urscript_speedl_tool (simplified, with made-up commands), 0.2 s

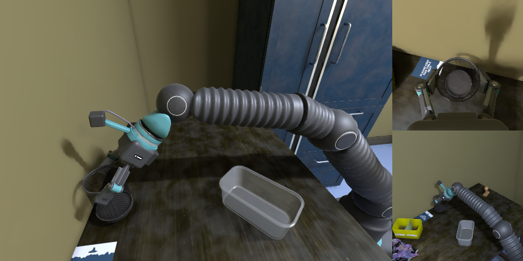R -208 294 270, -71 64 -30, -40 0 92, 79. Camera 394, -1 52 85, 100 3 0

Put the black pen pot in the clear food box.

speedl(in_tool([-0.014, -0.054, -0.165, 0.02, -0.01, -0.01]), a=5)
rq_move(61)
